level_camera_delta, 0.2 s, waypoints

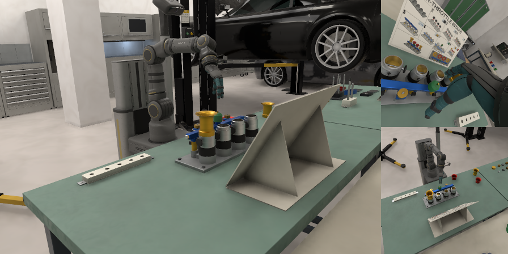R 97 202 1158, 1 100 -1, 19 -1 -98, 81, tips 13 -11 103, 17 90 104, 4 90 105. Base. Camera 419, -1 28 96, 100 4 0

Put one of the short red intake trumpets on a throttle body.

R519518572501526500500t500500500i500501500m500500500 B500500500
